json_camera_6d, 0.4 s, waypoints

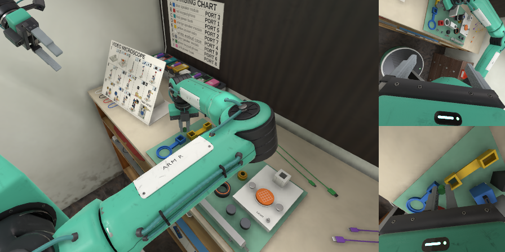R -20 10 848, 3 73 68, 99 -13 10, 16. L -379 -190 579, 64 69 34, 55 -10 -83, 110. Camera 651, -3 -73 -68
{"right": {"position": [-0.020, 0.010, 0.848], "rotation": [-0.167, -0.669, 0.724, 0.985, -0.135, 0.103], "gripper": 0.016}, "left": {"position": [-0.379, -0.190, 0.579], "rotation": [0.544, -0.715, 0.439, 0.547, -0.095, -0.832], "gripper": 0.110}}

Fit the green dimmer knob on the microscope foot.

{"right": {"position": [0.038, 0.107, 0.725], "rotation": [-0.167, -0.667, 0.726, 0.986, -0.132, 0.105], "gripper": 0.000}, "left": {"position": [-0.378, -0.190, 0.578], "rotation": [0.544, -0.715, 0.439, 0.548, -0.094, -0.831], "gripper": 0.110}}
